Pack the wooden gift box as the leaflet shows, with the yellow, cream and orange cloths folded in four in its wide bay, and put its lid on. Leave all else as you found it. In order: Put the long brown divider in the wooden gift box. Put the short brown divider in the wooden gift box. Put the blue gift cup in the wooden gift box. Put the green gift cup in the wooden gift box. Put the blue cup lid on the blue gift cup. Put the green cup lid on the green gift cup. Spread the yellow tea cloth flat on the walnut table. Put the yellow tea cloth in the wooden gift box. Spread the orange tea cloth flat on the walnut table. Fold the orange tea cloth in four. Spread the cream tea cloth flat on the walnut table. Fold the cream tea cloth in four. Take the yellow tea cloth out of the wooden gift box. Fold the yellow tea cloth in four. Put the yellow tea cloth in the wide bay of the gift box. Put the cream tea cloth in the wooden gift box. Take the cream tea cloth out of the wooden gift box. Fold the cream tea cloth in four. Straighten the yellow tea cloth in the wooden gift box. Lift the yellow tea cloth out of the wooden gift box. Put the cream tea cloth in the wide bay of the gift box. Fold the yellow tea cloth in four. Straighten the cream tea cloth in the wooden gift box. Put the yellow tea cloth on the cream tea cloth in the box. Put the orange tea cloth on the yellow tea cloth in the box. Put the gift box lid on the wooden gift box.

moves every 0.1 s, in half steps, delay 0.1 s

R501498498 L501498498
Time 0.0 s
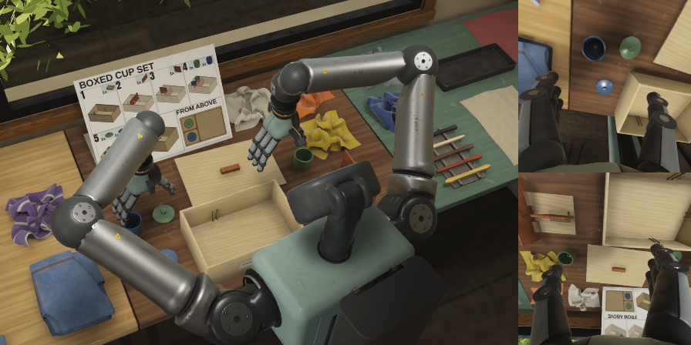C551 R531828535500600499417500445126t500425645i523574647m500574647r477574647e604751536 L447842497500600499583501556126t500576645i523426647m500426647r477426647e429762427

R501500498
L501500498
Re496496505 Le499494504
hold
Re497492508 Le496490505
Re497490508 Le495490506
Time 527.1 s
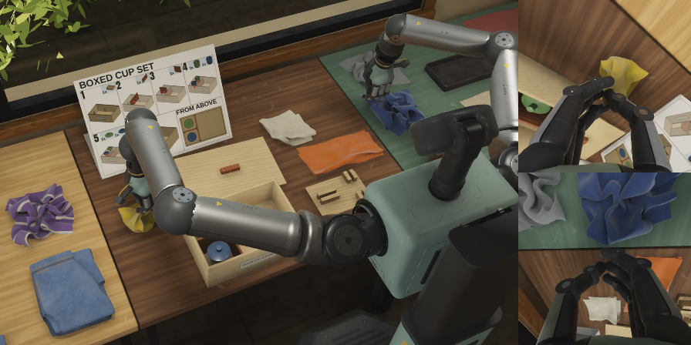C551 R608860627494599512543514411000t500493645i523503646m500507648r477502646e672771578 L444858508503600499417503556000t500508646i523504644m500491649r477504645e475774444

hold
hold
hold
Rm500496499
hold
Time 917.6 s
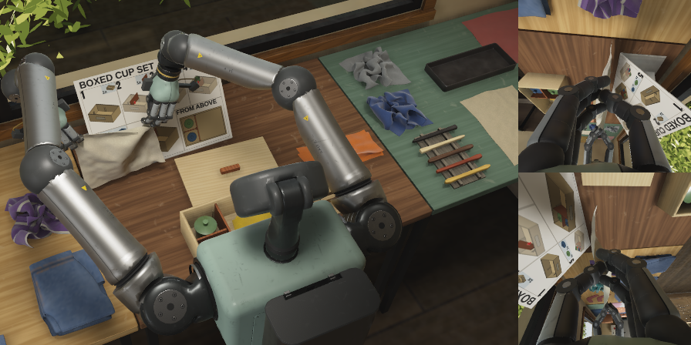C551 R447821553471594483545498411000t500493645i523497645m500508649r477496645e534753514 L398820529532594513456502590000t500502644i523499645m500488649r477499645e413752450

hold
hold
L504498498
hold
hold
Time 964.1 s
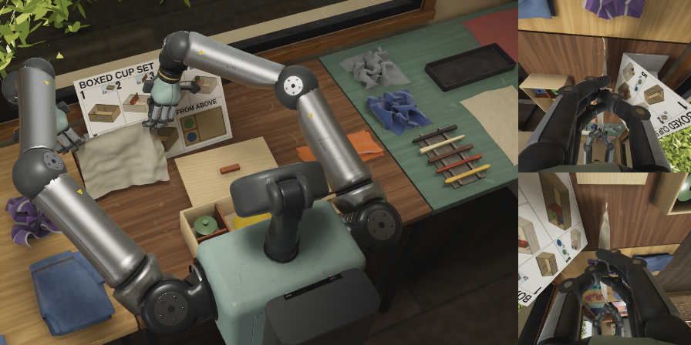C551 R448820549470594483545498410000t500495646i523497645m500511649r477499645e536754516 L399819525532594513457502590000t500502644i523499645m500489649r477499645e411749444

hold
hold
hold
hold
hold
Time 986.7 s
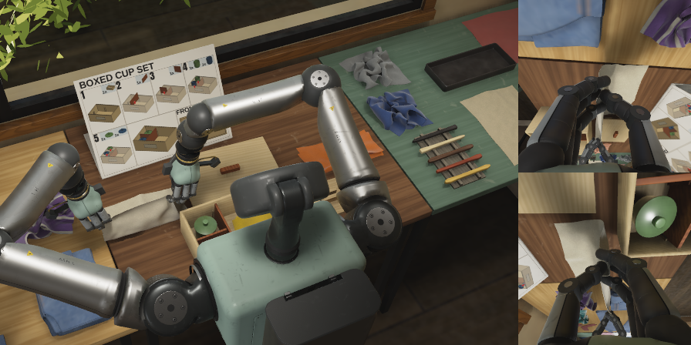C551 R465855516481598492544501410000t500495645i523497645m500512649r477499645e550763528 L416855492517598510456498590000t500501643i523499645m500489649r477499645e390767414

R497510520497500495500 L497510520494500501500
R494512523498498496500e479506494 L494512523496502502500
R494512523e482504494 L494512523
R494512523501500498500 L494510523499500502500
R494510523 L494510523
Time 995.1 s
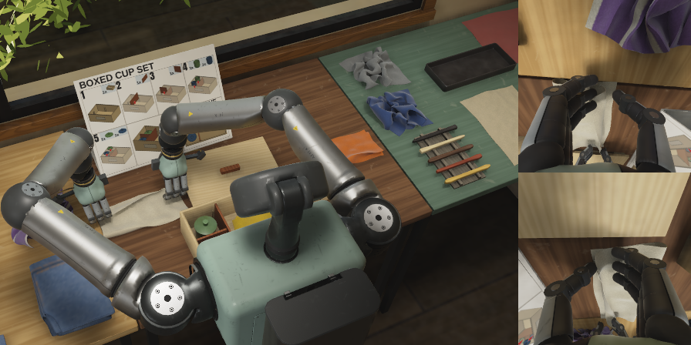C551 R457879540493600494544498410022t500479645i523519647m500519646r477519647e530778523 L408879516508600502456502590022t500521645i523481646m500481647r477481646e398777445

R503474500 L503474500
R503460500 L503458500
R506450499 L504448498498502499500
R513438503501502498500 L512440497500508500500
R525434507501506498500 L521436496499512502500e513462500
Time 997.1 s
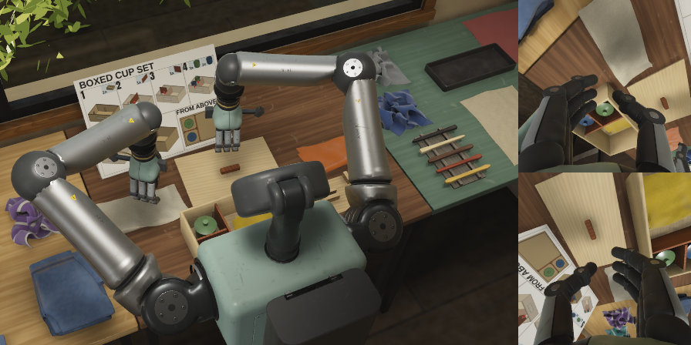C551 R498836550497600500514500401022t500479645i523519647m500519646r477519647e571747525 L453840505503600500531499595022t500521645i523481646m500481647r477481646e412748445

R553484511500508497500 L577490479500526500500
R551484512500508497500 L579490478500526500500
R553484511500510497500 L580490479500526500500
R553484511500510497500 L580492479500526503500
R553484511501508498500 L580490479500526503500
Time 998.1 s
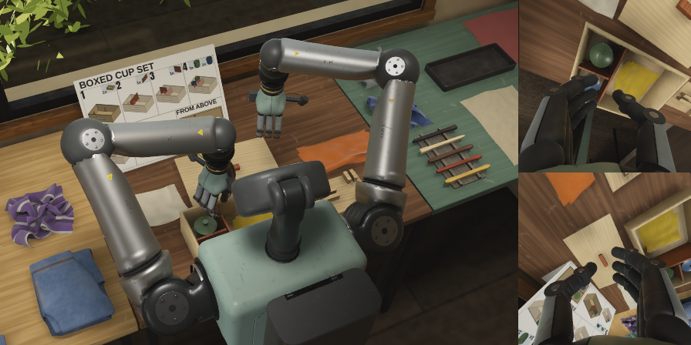C551 R528829557500600500495500400022t500479645i523519647m500519646r477519647e593742520 L496837495499600500573500569022t500521645i523481646m500481647r477481646e436741461

R570490517500528500500e546506493 L564532510498526499500e555514541
R566492516500526500500 L557532512501524498500
R559492513501522498500 L548528510501522498500
R545492510501520498500 L539522505501518498500
R535494507500516497500 L532518505501514498500
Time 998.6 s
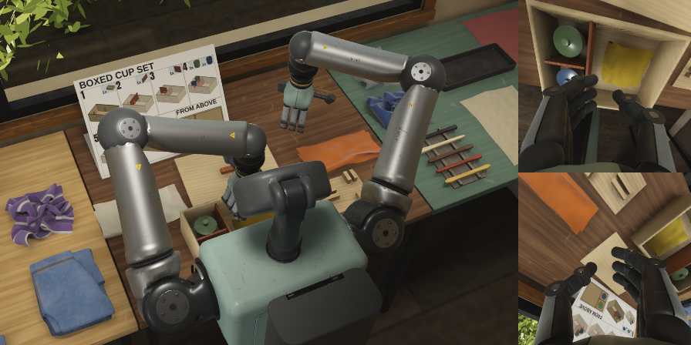C551 R545827562499600500472500404022t500479645i523519647m500519646r477519647e606744518 L512845498499600500586501551022t500521645i523481646m500481647r477481646e449744470

R528496504498512499500 L523514503500510500500
R519496502500508500500 L516510502500506500500
R510496500 L508504499
hold
hold
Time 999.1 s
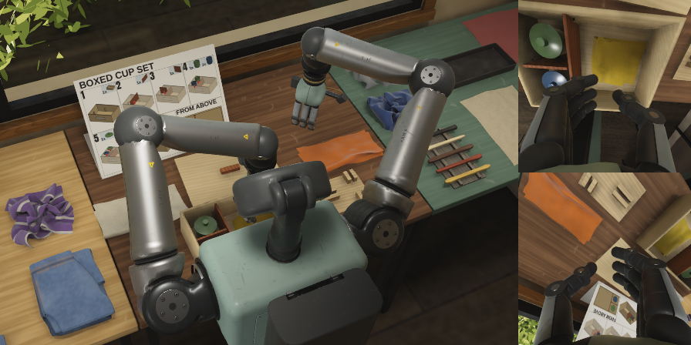C551 R551826564500600500465500407022t500479645i523519647m500519646r477519647e608745517 L517848499500600500590501545022t500521645i523481646m500481647r477481646e453746472

hold
L498498499500502500500
hold
R498498496
R497498495
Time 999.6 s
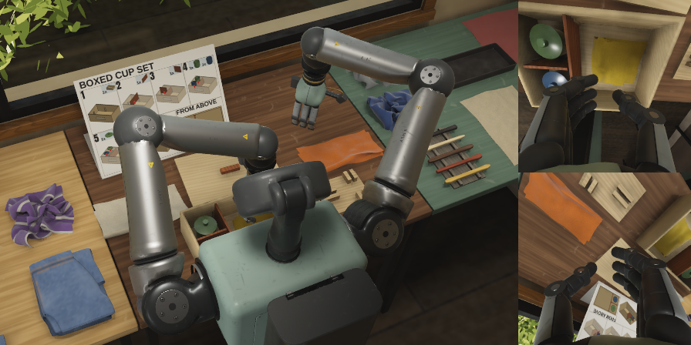C551 R551826564500600500465500406022t500479645i523519647m500519646r477519647e608745517 L517848500500600500590500544022t500521645i523481646m500481647r477481646e453746472

hold
hold
hold
L500506497
L500512497
L500520497
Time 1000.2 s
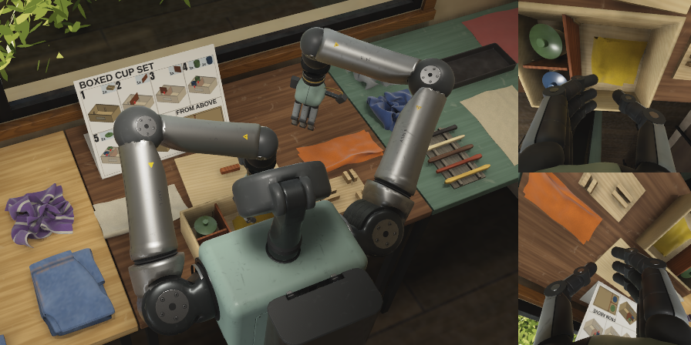C551 R551826563500600500465500406022t500479645i523519647m500519646r477519647e608745518 L517849499500600500590501544022t500521645i523481646m500481647r477481646e453746473

L498528496
L499536494
L498540496
L498544496
L498544496
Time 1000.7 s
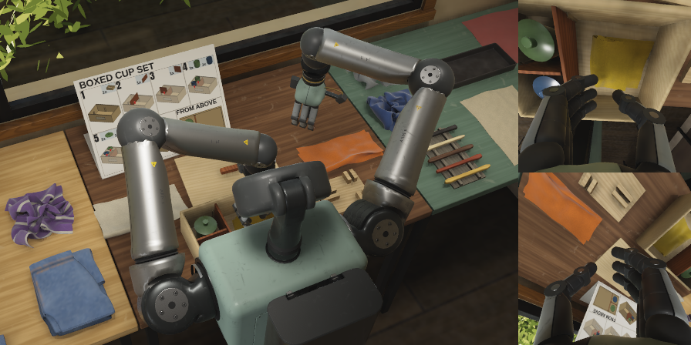C551 R551826563500600500465500406022t500479645i523519647m500519646r477519647e608745517 L517858499500600500590501544022t500521645i523481646m500481647r477481646e454752477

L498540496
L500532497
L498526496
L498522496
L500516497
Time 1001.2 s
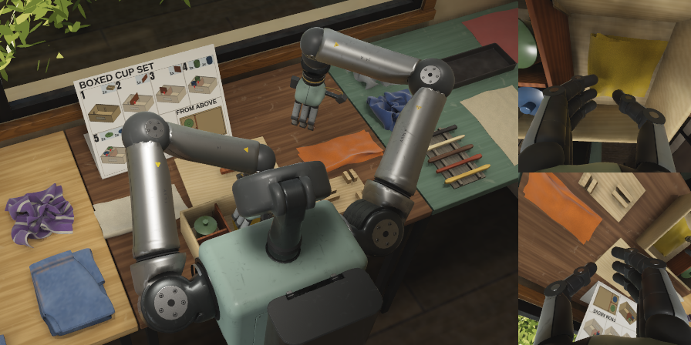C551 R551826563500600500465500406022t500479645i523519647m500519646r477519647e608745517 L516868499500600500590500544022t500521645i523481646m500481647r477481646e455758480

L500510497
L500504497
hold
hold
hold
hold
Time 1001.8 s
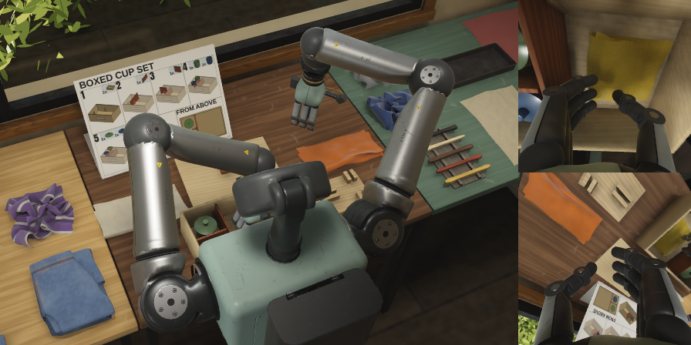C551 R551826563500600500465500406022t500479645i523519647m500519646r477519647e608745517 L517871499500600500590500544022t500521645i523481646m500481647r477481646e456759480

L497498498
hold
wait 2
L498506499
L496512499
L496516499e505506504
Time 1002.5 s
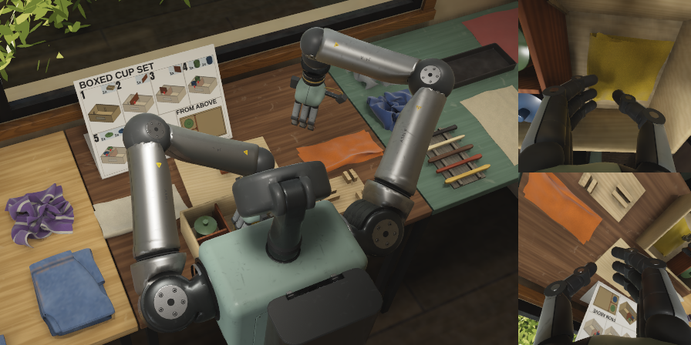C551 R551826563500600500465500406022t500479645i523519647m500519646r477519647e608745517 L516872499500600500590500544022t500521645i523481646m500481647r477481646e455760481

L497518500
L496520502
L496520502
L496516499
L496510499
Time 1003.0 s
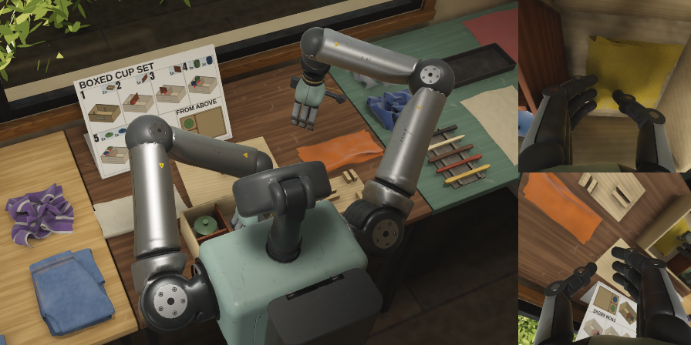C551 R551826563500600500465500406022t500479645i523519647m500519646r477519647e608745517 L515877500500600500590501544022t500521645i523481646m500481647r477481646e456763482

L498504499
hold
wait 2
L501498498
hold
L503500500
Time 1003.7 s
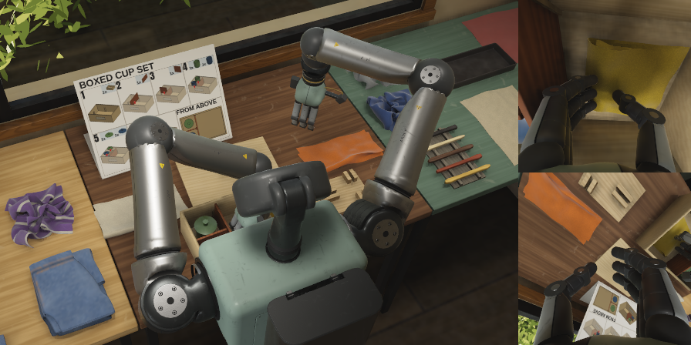C551 R551826563500600500465500406022t500479645i523519647m500519646r477519647e608745517 L515878500500600500590500544022t500521645i523481646m500481647r477481646e456763482

L506500499
L507500501
L509498502
L509498502
L509500502
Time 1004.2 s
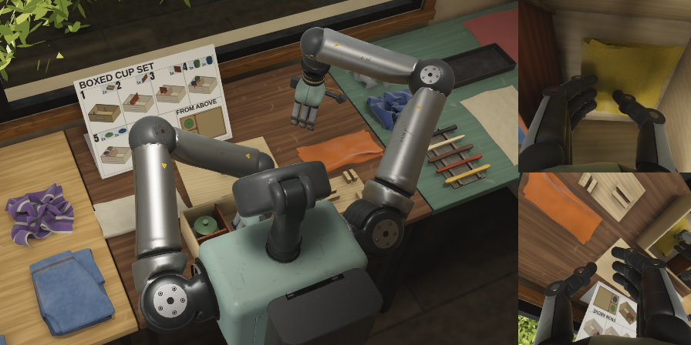C551 R551826563500600500465500406022t500479645i523519647m500519646r477519647e608745517 L517878501500600500590500544022t500521645i523481646m500481647r477481646e458764483

L506500502
L506498502
L504498501
L504500498
L503500500
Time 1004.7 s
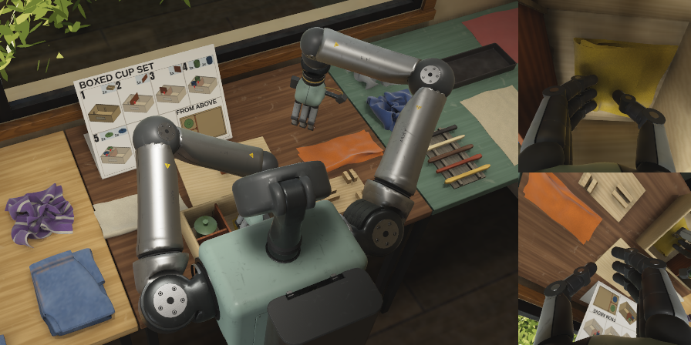C551 R551826563500600500465500406022t500479645i523519647m500519646r477519647e608745518 L519878502500600500590500544022t500521645i523481646m500481647r477481646e460764483

hold
hold
L500498497
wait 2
L498496499501498498500t500499500i500501500m500502500r500501500
L498494499t500496500i500504500m500505500r500505500
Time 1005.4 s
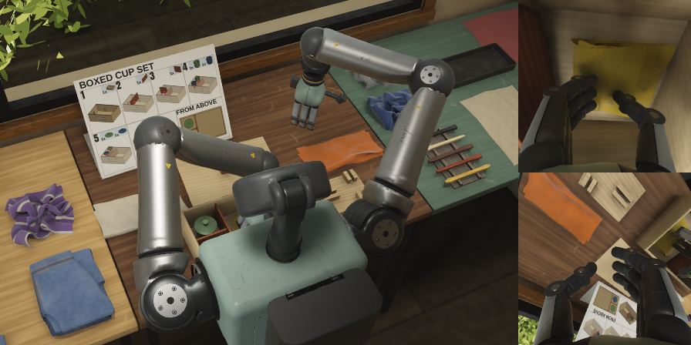C551 R551826563500600500465500406022t500479645i523519647m500519646r477519647e608745518 L520878502500600500590500544022t500521645i523481646m500481647r477481646e460764483

L498492499502500497500
L500492497504502495500t500499500i500501500m500501500r500501500
L497490498502500494500t500496499i500502499m500502499r500501499
L497486500502500494500t500499500i500501500m500501500r500501500
L500488500504500495500r500501500
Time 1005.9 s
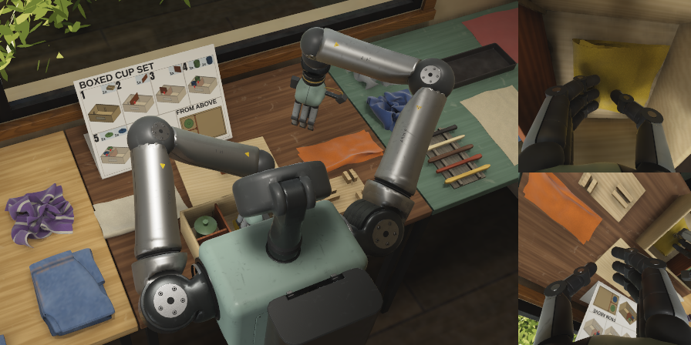C551 R551826563500600500465500406022t500479645i523519647m500519646r477519647e608745517 L519876502504600502590496544014t500517644i523485646m500485646r477485646e457763482

L501492498505500494500t500497499i500502500m500502500r500502500
L502494501503500492500t500493498i500503499m500504499r500504499
L502498501503500492500t500500501i500500501m500500501r500500501
L504500501503500492500t500501501i500499500m500499500r500499500
L504498501502500494500
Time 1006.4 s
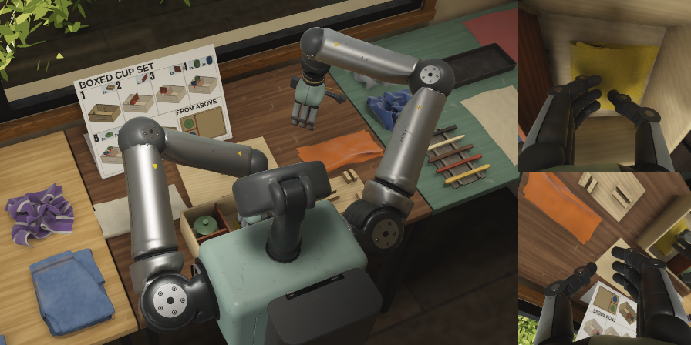C551 R551826563500600500465500406022t500479645i523519647m500519646r477519647e608745518 L520875503511599505589488544010t500515644i523486647m500487647r477487647e451764481

L503498502502500494500m500499500r500499500
L503498502505500494500
L503500502505500494500
L504500501503500492500
L504500501503500492500
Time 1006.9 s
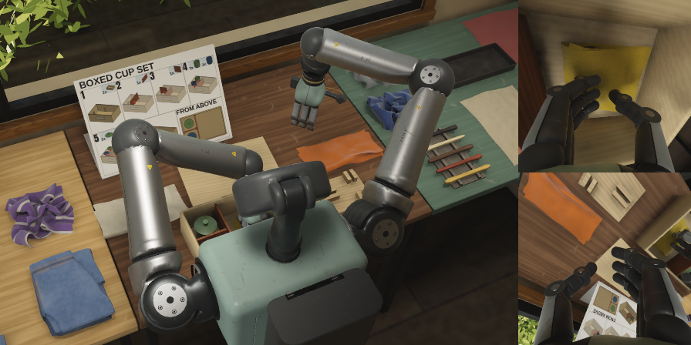C551 R551826563500600500465500406022t500479645i523519647m500519646r477519647e608745517 L522875504517598508588481543012t500516645i523486646m500486647r477486646e448765481

L504498501502500494500
L502498501502500494500
L503498502505500494500
L503500502505500494500
L504500501503500492500
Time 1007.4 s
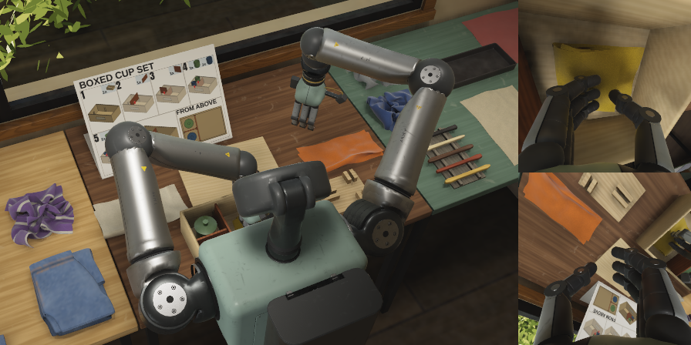C551 R551826563500600500465500406022t500479645i523519647m500519646r477519647e608745517 L523875506522597511587475542012t500516645i523486646m500486647r477486646e445767480

L503500502503500492500
L503500502502500494500
L504502501502500497500
L504504501502500497500
L503508500
